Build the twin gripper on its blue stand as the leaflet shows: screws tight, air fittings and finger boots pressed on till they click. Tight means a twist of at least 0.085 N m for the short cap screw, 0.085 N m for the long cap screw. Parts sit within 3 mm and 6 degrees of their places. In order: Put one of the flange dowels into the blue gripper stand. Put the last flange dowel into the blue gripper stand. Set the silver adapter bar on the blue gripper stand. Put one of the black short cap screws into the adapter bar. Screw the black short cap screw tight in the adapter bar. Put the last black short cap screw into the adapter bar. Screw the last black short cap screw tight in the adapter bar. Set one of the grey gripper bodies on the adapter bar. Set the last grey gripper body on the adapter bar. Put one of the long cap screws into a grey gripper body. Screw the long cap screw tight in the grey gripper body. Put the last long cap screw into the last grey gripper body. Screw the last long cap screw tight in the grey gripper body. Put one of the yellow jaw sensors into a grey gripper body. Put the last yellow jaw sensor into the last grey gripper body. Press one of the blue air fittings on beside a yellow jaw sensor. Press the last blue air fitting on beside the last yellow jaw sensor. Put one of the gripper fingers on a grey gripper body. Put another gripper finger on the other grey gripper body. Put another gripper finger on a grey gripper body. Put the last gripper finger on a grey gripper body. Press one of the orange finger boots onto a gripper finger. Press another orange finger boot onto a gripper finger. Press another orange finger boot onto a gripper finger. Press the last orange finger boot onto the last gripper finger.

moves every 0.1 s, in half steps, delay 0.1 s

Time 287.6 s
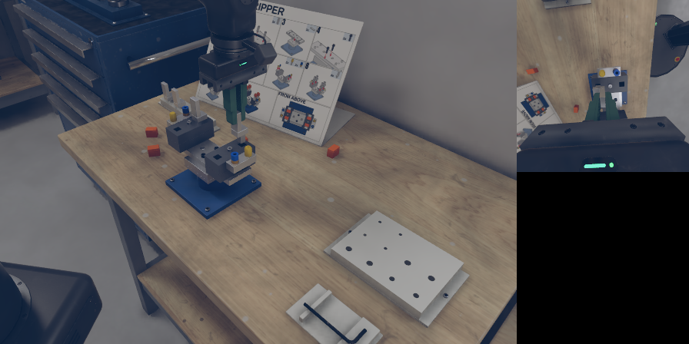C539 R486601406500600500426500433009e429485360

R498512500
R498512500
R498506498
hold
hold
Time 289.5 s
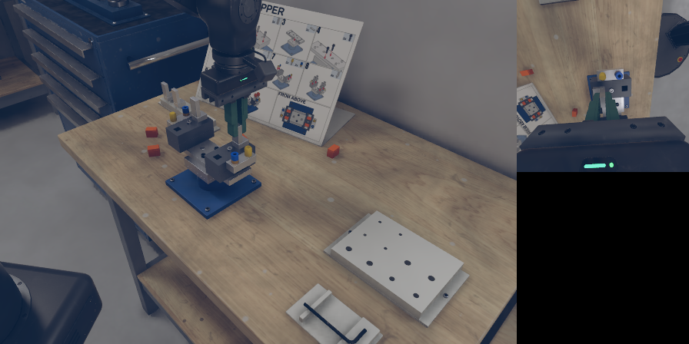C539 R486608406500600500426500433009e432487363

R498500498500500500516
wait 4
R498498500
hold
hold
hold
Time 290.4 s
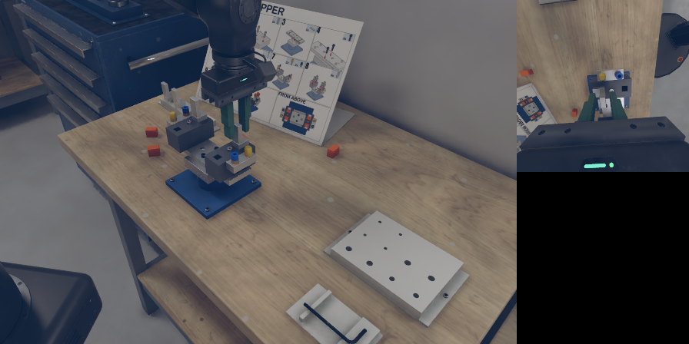C539 R486608406500600500426500433025e432487363

R498476498
R496452501
R486442516
R476448539
R464466566
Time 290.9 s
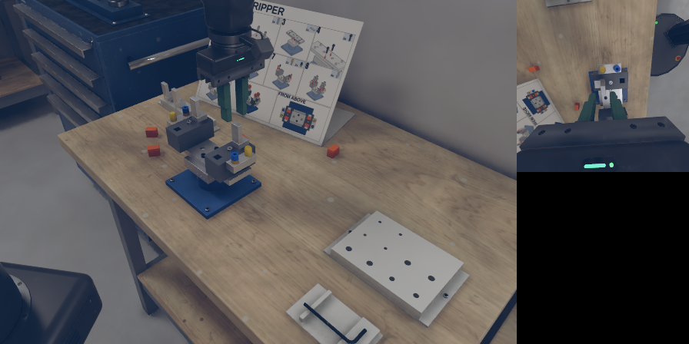C539 R484598408500600500426500433025e428485360

R454486584
R448500592
R448510592
R451516590
R451520588
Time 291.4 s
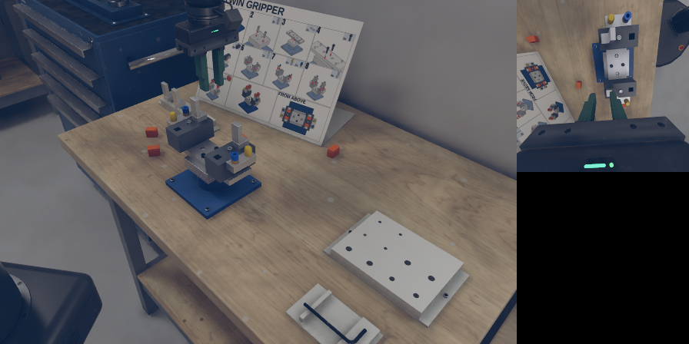C539 R472597433500600500426500433025e424488369

R451524588
R451526588502498500500
R453528586
R453532586
R453536586
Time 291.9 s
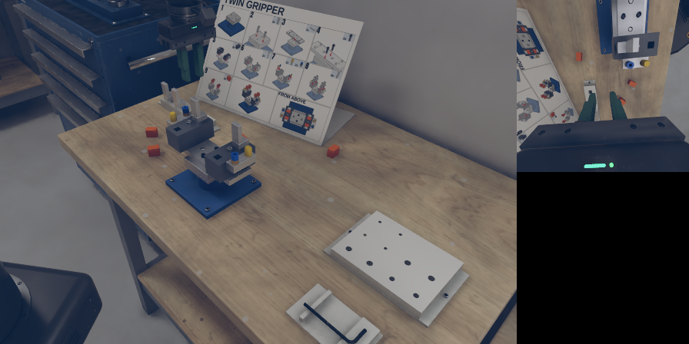C539 R459605458500600500426500433025e420498386

R454538584
R454540582
R456544581
R459550577
R462552569
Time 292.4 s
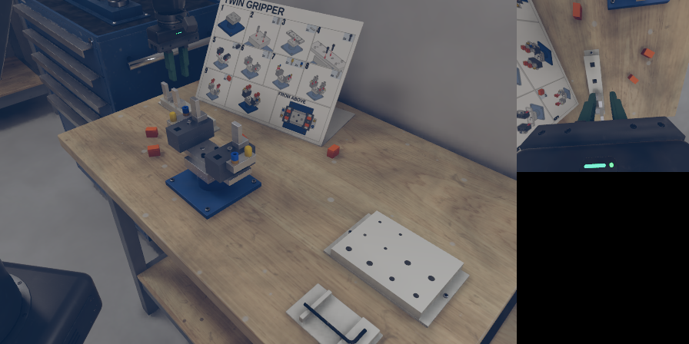C539 R446617481500600500426500433025e415514403

R473546547
R484538524
R495520509
hold
R500498498500500500500
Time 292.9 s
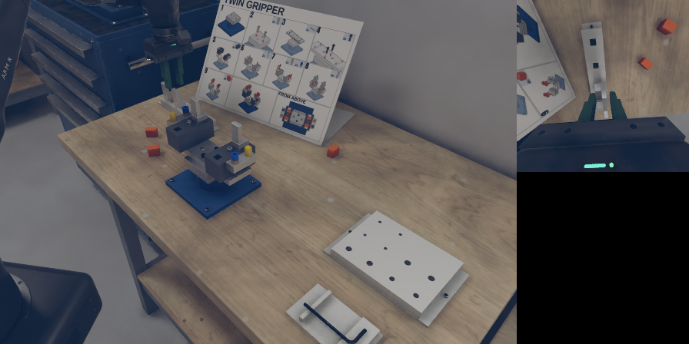C539 R441627491500600500426500433025e412527412

hold
hold
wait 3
R503498496
hold
hold
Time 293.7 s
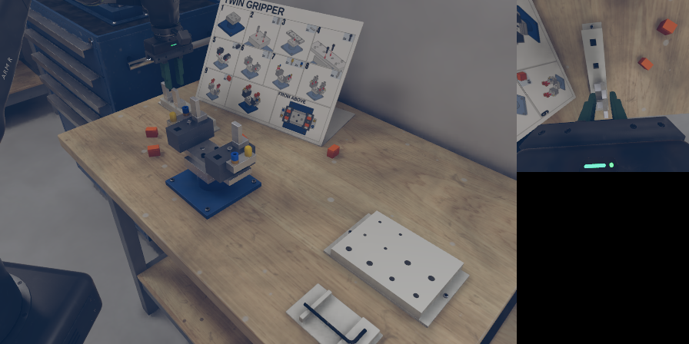C539 R441627491500600500426500433025e412528412

hold
R498516500
R498532498
R500534498
R500522498
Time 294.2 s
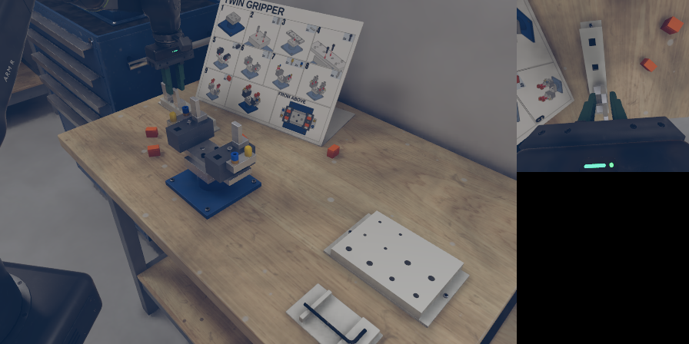C539 R441631491500600500426500433025e412529413

R500512498
hold
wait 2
R498498498500500500475
hold
hold
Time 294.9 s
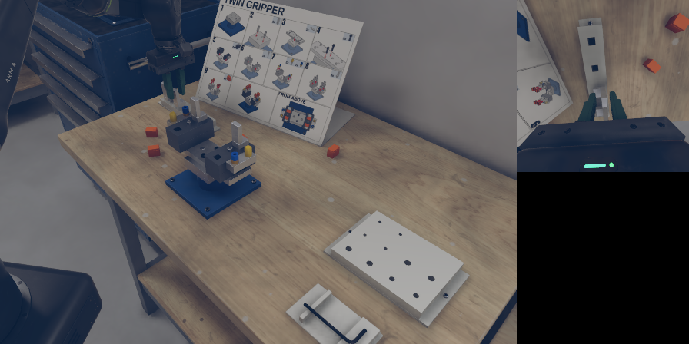C539 R441634491500600500426500433024e413531414

hold
hold
hold
R500490498
R500476498
R500462498
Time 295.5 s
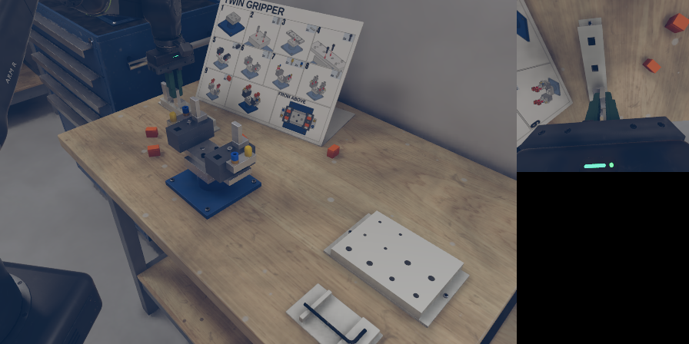C539 R441633491500600500426500433009e413531414

R500454498
R500454500
R498462498
R498476498
R498488498
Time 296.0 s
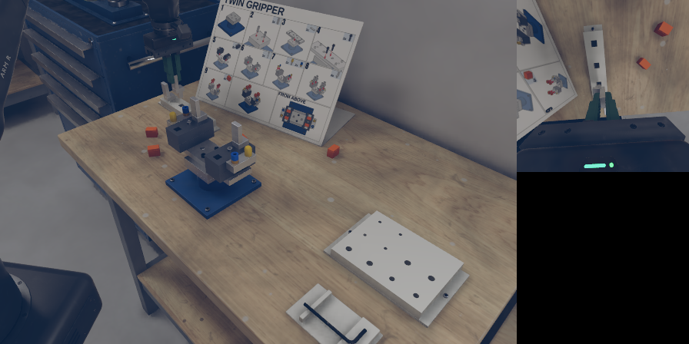C539 R441623491500600500426500433009e412526411

R500496498
hold
hold
R501480490500486500500
R503460478500468500500
R508446457502444500500
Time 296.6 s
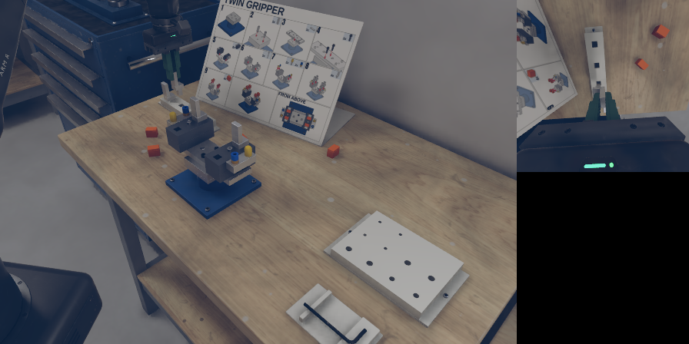C539 R441620490500600500429500429009e412524410

R513442437500422500500
R516444430500410500500
R516454430500406500500
R514462431498406500500
R514466433498404500500
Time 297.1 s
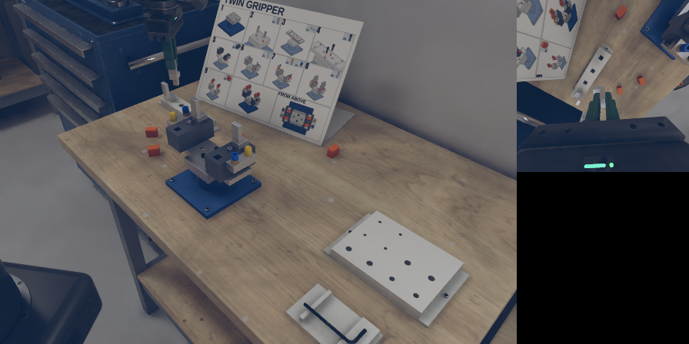C539 R445606474500600501495501400009e413507397

R514468433498404500500
R514472433500406500500
R514474433500406500500
R516476434500404500500
R516478432498404500500
